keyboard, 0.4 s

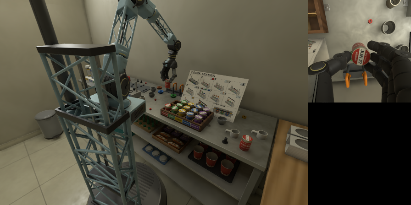R 110 381 1168, -16 98 -6, -67 -7 74, 41, tips 0 -30 176, 30 26 177, 0 34 178, -30 24 177. Base. Camera 1367, -1 46 89, 100 3 0

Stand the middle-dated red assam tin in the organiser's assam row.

> d6 s91 e16 x15
